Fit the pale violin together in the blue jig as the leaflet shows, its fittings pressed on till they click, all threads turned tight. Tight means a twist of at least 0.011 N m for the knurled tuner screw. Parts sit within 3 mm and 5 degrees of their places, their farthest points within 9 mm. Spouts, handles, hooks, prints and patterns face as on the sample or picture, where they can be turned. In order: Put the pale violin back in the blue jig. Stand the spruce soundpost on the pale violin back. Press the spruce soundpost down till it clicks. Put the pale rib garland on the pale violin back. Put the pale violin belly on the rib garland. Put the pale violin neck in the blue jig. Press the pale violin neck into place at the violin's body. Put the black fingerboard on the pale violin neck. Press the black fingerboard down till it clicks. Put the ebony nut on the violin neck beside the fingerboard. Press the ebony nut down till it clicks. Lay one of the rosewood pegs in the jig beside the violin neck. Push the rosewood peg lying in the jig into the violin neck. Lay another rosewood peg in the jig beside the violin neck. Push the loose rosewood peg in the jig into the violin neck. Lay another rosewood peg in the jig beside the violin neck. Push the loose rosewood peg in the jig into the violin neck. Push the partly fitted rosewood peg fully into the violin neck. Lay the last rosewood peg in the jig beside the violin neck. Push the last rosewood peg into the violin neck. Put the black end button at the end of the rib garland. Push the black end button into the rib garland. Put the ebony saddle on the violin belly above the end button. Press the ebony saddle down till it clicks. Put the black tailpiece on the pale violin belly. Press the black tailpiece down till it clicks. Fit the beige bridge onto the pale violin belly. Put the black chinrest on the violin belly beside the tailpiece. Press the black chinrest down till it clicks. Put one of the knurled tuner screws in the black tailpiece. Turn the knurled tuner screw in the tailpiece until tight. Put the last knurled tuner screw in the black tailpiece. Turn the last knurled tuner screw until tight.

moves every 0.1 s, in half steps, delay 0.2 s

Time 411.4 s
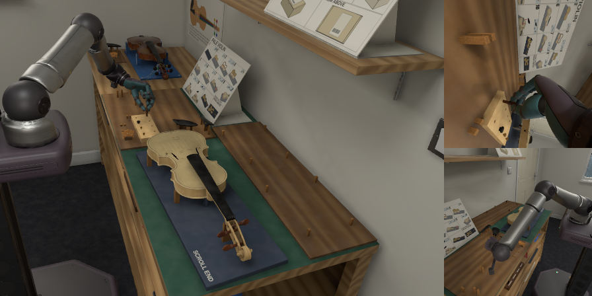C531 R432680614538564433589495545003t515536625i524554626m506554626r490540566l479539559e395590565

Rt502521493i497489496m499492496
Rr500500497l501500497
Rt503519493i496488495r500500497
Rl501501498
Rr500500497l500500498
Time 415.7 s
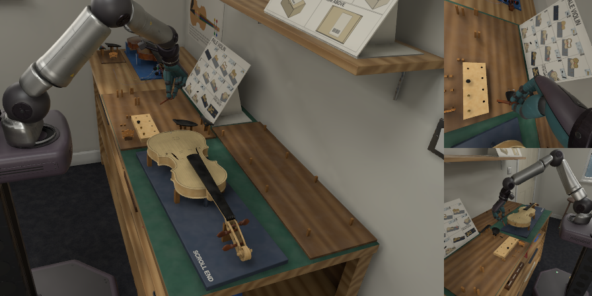C531 R462652584491596473525528593000t514539625i525553626m506555625r490543556l478542551e439561493

R548498456516470538500
R546500455516470538500
R546504455514472537500
R546506455513472538500
R546508455513472538500
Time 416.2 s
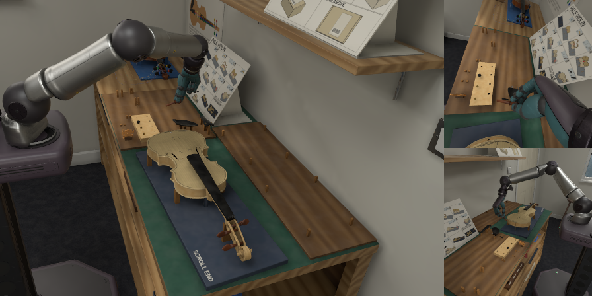C531 R471651576471593479499522598000t514539625i525553626m506555625r490543556l478542551e452579482

R545510457513472538500
R545510457514472537500
R545512457514472537500
R544512458514472537500
R536512465511476532500
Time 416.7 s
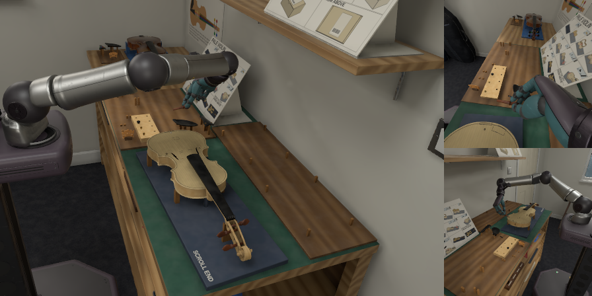C531 R480653568452585480476509597000t514539625i525553626m506555625r490543556l478542551e460597485

R528508471508480525500
R516504480505488517500
hold
hold
Rt504518493m499491495
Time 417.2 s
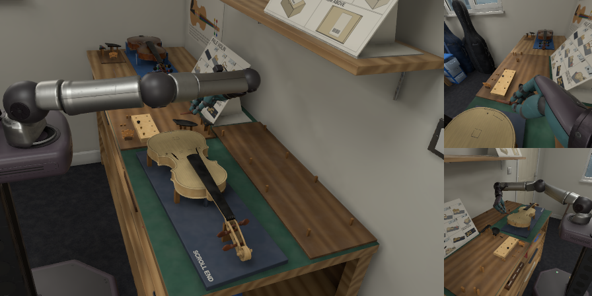C531 R486654562439576478463497593000t514539625i525553626m506555625r490543556l478542551e462609494

R498500499
hold
B500499500
B500496500
B500489500
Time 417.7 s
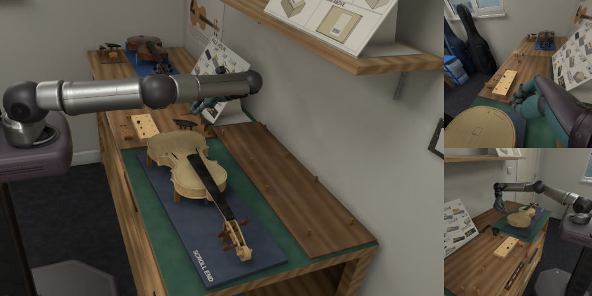C531 R486654562439576478462497592000t514539625i525553626m505554625r490543556l478542551e462609494

B500480500
B501472500
B501465499
B501458499
Ri496489495m501492496 B500452500
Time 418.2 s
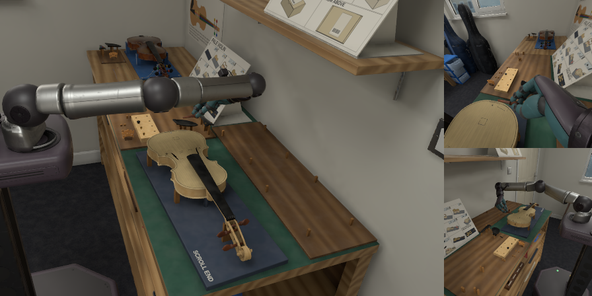C531 R490654553439576477462497592000t514539625i525553626m505554625r490543556l478542551e467609483

B501447500
B501442499
B501437499
B501434499
B501432499
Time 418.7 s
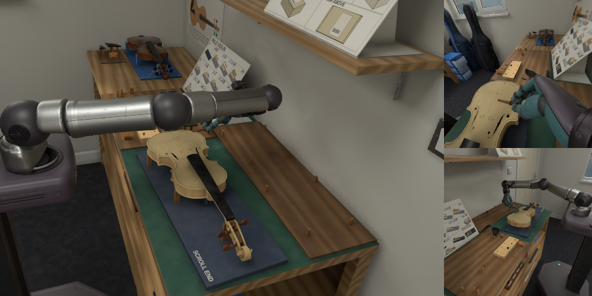C531 R502654526439576478462497593000t514539625i524553626m507554625r490543556l478542551e479609455

B501430499
B501429500
B501430500
B501432499
B501434499
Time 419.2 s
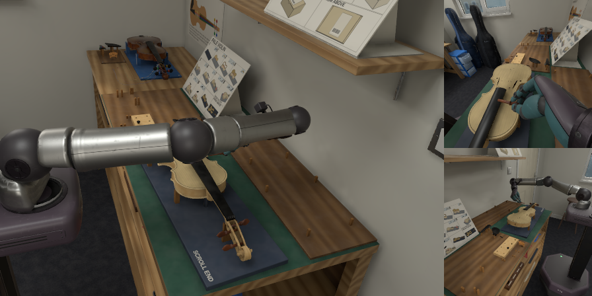C531 R517654491439576478463497593000t514539625i524553626m507554625r490543556l478542551e494609420

B501437499
B501440499
B501445499
B501451500
B501457500
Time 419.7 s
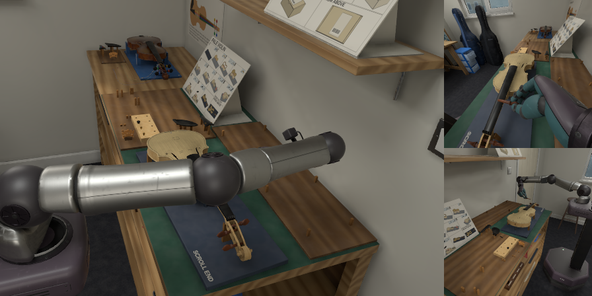C531 R531654458439576478463497593000t514539625i524553626m507554625r490543556l478542551e508609388

B501464500
B501471499
B500478499
B500486500
hold
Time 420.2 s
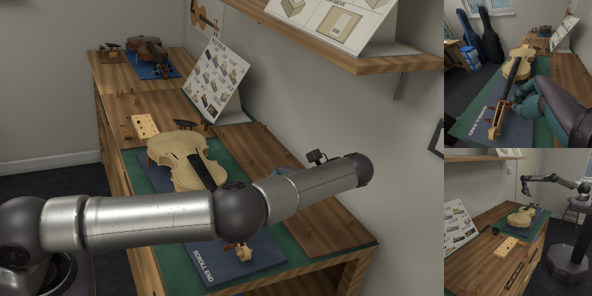C531 R540654439439576478463497593000t514539625i524553626m507554625r490543556l478542551e515609371

Rt505519492i498489496
hold
hold
hold
R498508499
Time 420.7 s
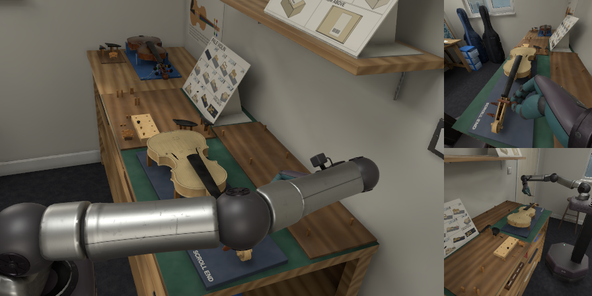C531 R540654438439576478463497593000t515539624i526553626m507554625r490543556l478542551e515609370

R497520500
R497538500
R499556502500498500500
R497572503
R499582504
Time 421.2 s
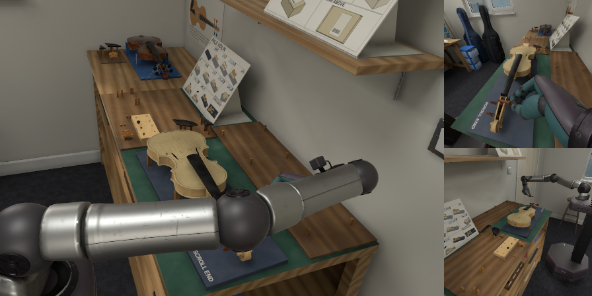C531 R540658437439576478463497593000t515539624i526553626m507554625r490543556l478542551e516612371

R497582503501498498500
R499576502
R499562502
R499544502
R497526500
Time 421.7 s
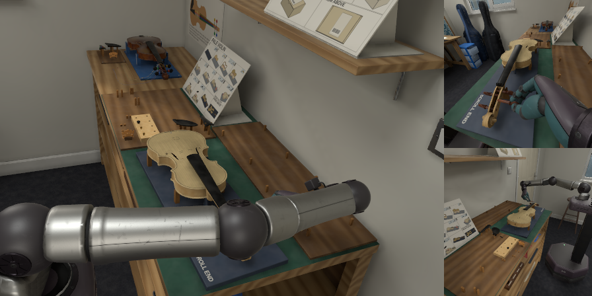C531 R540674438439576477462497592000t515539624i526553626m507554625r490543556l478542551e516620374

hold
hold
hold
hold
hold
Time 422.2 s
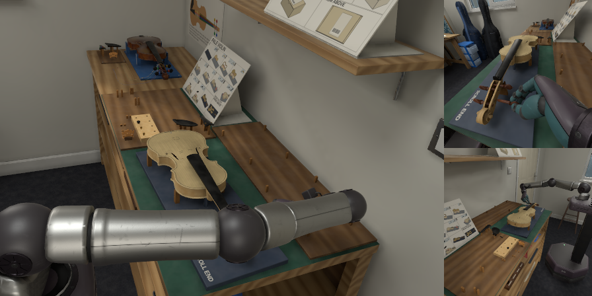C531 R540678439439576477462497592000t515539624i526553626m507554625r490543556l478542551e516622375

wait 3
R497500500
hold
hold
R497498500
hold
hold
R497496497499498502500t505519493m498492496
R497496495499496504500
R495494493498496506500
R495494493498496506500t500513495m500495498
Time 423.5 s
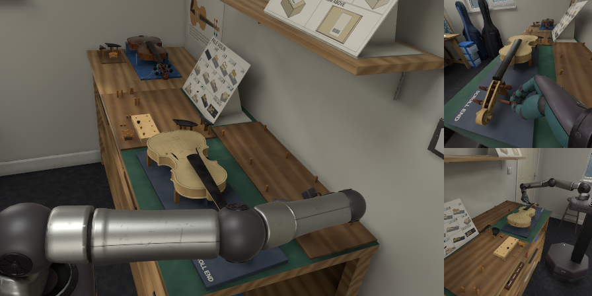C531 R540678439439576477461497592000t516541624i525551626m506554625r490543556l478542551e516622376

Rt500512495
hold
hold
hold
hold
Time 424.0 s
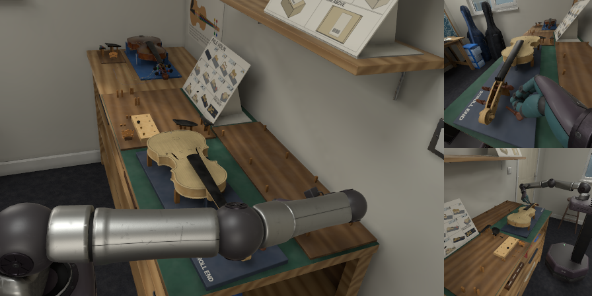C531 R540678438437574475459497591000t516545623i525551625m506549623r490543556l478542551e515623378

hold
Rt500505498i497495498m500501500r500501498l500501499
Rt499499500i498498500m500504502r500500499
Rr500499502l501499502
Rr500498504l501498503
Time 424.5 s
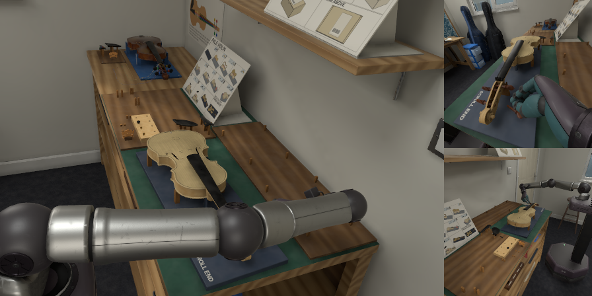C531 R540678438437574475459497591000t516545623i524551626m506550623r490544555l478542550e515623378

Rr500499504l501498503
Ri500498499l501499502
Rr500500502
R500500497501504496500t500500499i500501500m500501500l501500502
R500502497503510490500t500495500i501508501m501505500r500500502l500500502
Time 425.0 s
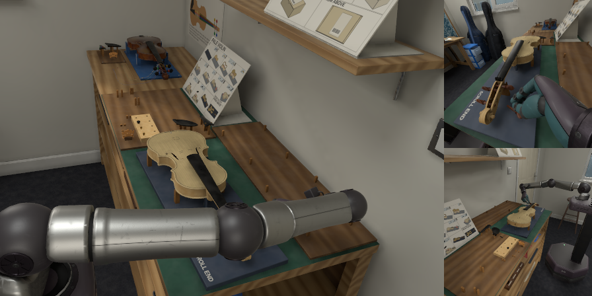C531 R540678438437574475459497591000t515542624i524549625m506553625r490542559l479540554e515623378

R501502496504518483500t500491501i501513501m501508501r500501503
R502504494504524475500t501492501m500508501r500500502l500500502
R502506494504528473500i500511500r500500502e502454404
R502506494504530470500i500504499r500500502l500500502
R502506494505532468500r500500502
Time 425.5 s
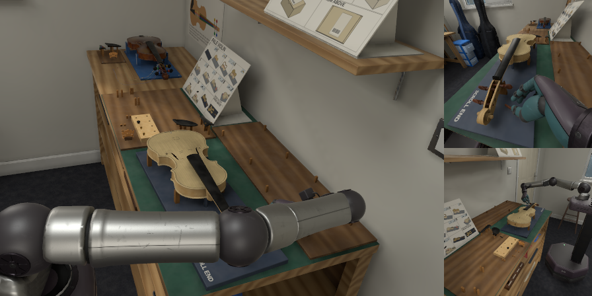C531 R541679438443580482468499595013t515533624i524560626m506562626r490542563l478540557e516617365

R502506494505532468500r500499501l500500502
R501506496505528471500r500499501
R501506496504524475500
R501502498504516483500r500499501l501499501
hold
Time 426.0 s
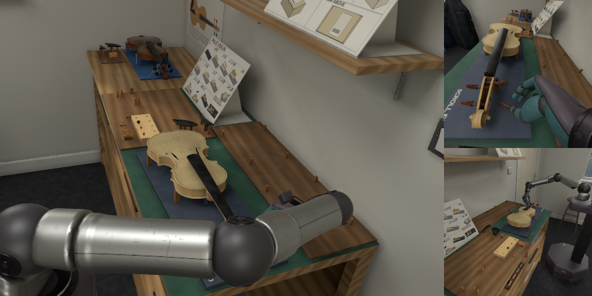C531 R542681438458591494488501599016t515532624i524562625m506563626r490541565l478540559e515607349

R498500499
hold
hold
R498498499
hold
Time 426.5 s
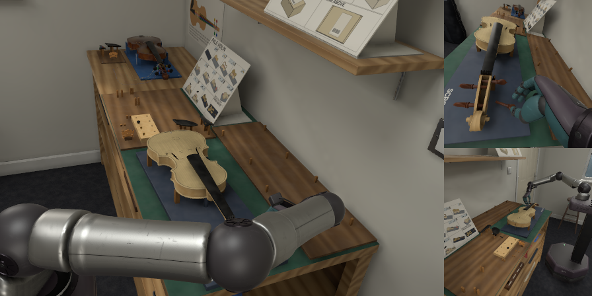C531 R542681438463593498493500600016t515532624i524562625m506563626r490540566l479539560e514606347

Rt500497501i500505502m500498498
Rt499485502i498518503m499488488
Rt500470501i497531501m499480470
Rt500463498i493534497m500486461
Rt501471497i494525496m501495469
Ri495512497m501499483
hold
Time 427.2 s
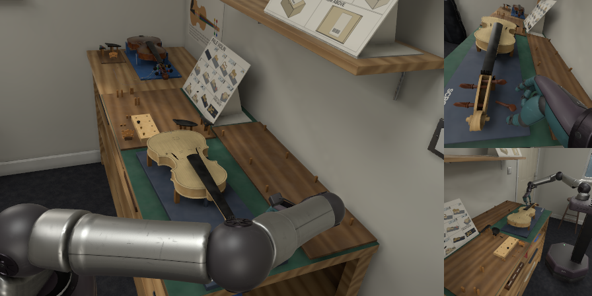C531 R542681438463593498493500600058t515498625i519598626m505543588r490540566l479539560e514606347

Rm500500495
Rt499506501i499497501m500501496
R494504498t500515501i500489502
R490510500t500516498i500489501
R486516499t500512494i500488497
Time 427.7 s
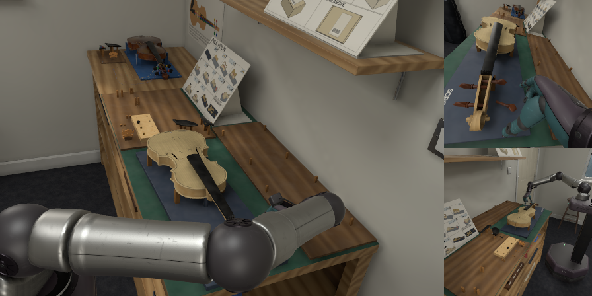C531 R542681438463593498493500600066t515492624i515603625m506543575r490540566l479539560e514606347

R481520498t500511487i499490491
R481522495t501510485i501487482
R480524497t501512489i501489486
R481524498t501512494i501490492
R484522497t501509498i501490498e502516494
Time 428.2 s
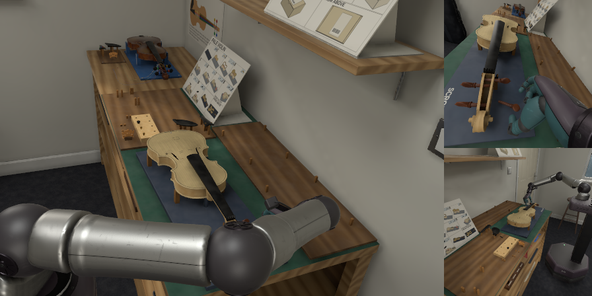C531 R540685437463593498493500600032t516515610i516579612m506544574r490540566l479539560e514607346

R487514497t501509500i501491500
Rt500499499i500499499m500500499l500500499
Rt499495500i500499500m501500500
Rt500499500i501495500m500500501
Ri500496500m500500501
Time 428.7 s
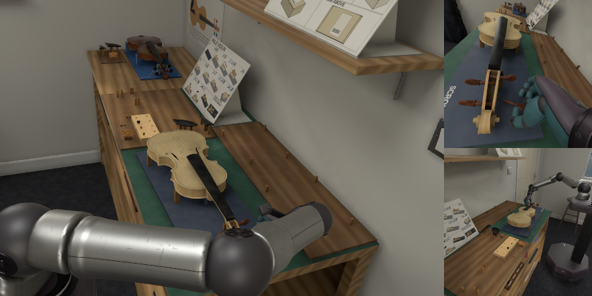C531 R537688437463593498493500600016t517525606i517569607m506543574r490540566l479539559e514608344

Rt501504500i501496500
Rt501505500i500498500
hold
Rt500502500
Rt500501499i501496499m500500499r500500499
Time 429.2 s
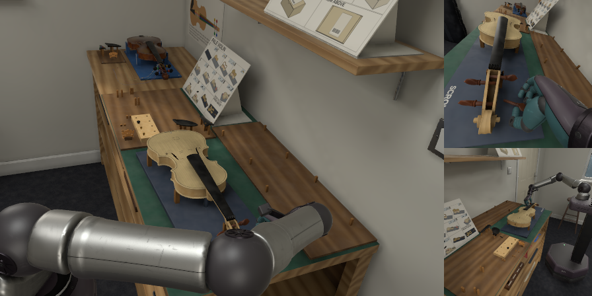C531 R537688437463593498493500600011t518528607i518564608m506543575r490540566l479539559e514609344

Ri500500501r500500501
Rt500501500i500501500r500500501l500500501
R498500499
R496504499500498500500m500500501
R493510499500496500500
R490516500499492502500
R490518500500492500500
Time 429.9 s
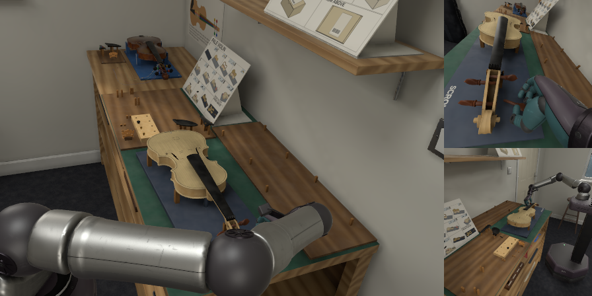C531 R537689437463593497493500600008t518530606i518564608m506543574r490540566l478539560e514609345

R490518500500492500500
R490514500
R493512499
R493510499
hold
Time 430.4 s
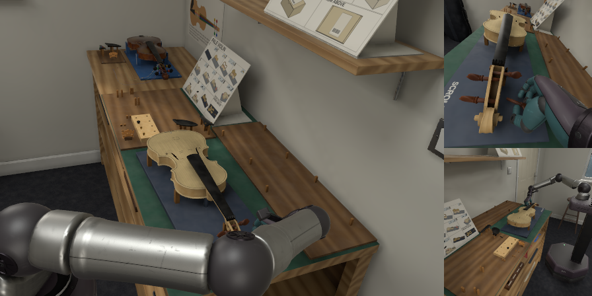C531 R535692437463593496488500599008t518531606i518564608m506543575r490540566l478539560e514611346

R496504499
hold
Rt500503500i500497500
Rt500505500i500495500
hold
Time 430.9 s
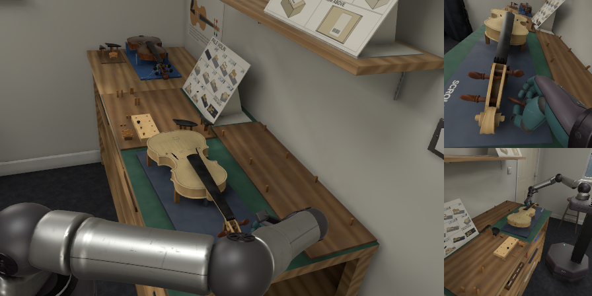C531 R535694437463593495488500599008t518531606i518564608m506543575r490540566l478539560e515612346

Ri501495500
Ri501495500
Rt500502500i501495500
Rt500497500i500495500
Rt500498500i500499500
